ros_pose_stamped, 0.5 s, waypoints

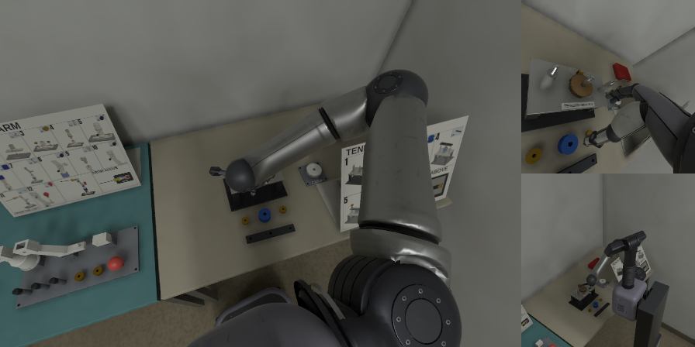R 425 -169 165, 0 0 -100, 57 -82 0, 73, tips 12 -4 104, 20 82 105, 5 82 105, -8 33 55. Base. Head -24 57. Camera 114 -30 742, 49 -22 -84, -41 -91 0
pose: {position: {x: 0.4252, y: -0.1691, z: 0.1651}, orientation: {x: -0.955, y: -0.297, z: -0.001, w: 0.000}}
gripper: {position: 0.0729}
thumb: {thumb_x: 0.0123, thumb_y: -0.0037, thumb_z: 0.1044}
index: {index_x: 0.0201, index_y: 0.0818, index_z: 0.1051}
middle: {middle_x: 0.0052, middle_y: 0.0818, middle_z: 0.1051}
ring: {ring_x: -0.0081, ring_y: 0.0335, ring_z: 0.0550}
base: {forward: 0.0000, left: 0.0000, turn_left: 0.000}
head: {pan: -0.419, tilt: 1.002}

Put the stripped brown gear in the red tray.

pose: {position: {x: 0.5004, y: -0.1772, z: 0.1471}, orientation: {x: -0.955, y: -0.297, z: -0.001, w: 0.000}}
gripper: {position: 0.0730}
thumb: {thumb_x: 0.0124, thumb_y: -0.0033, thumb_z: 0.1039}
index: {index_x: 0.0200, index_y: 0.0820, index_z: 0.1050}
middle: {middle_x: 0.0051, middle_y: 0.0816, middle_z: 0.1049}
base: {forward: -0.0001, left: -0.0001, turn_left: 0.000}
head: {pan: -0.419, tilt: 0.999}
